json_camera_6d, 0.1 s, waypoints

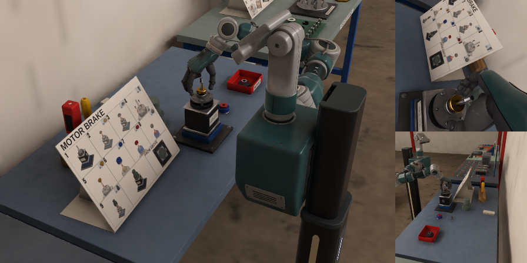R 11 -146 1697, 1 82 57, -92 24 -32, 58, tips 15 10 124, 24 84 126, 6 82 125, -10 41 62, -21 39 57. Base. Camera 1803, -2 -82 -57
{"arm": {"position": [0.011, -0.146, 1.697], "rotation": [0.400, 0.521, -0.754, -0.916, 0.238, -0.322], "gripper": 0.058, "thumb": [0.015, 0.010, 0.124], "index": [0.024, 0.084, 0.126], "middle": [0.006, 0.082, 0.125], "ring": [-0.010, 0.041, 0.062], "little": [-0.021, 0.039, 0.057]}, "base": [0.000, 0.000, 0.000]}

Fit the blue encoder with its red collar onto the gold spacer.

{"arm": {"position": [0.011, -0.156, 1.689], "rotation": [0.400, 0.522, -0.754, -0.917, 0.238, -0.321], "gripper": 0.059, "thumb": [0.015, 0.010, 0.124], "index": [0.024, 0.084, 0.125], "middle": [0.007, 0.083, 0.125], "ring": [-0.010, 0.041, 0.063], "little": [-0.021, 0.039, 0.057]}, "base": [0.000, 0.000, 0.000]}
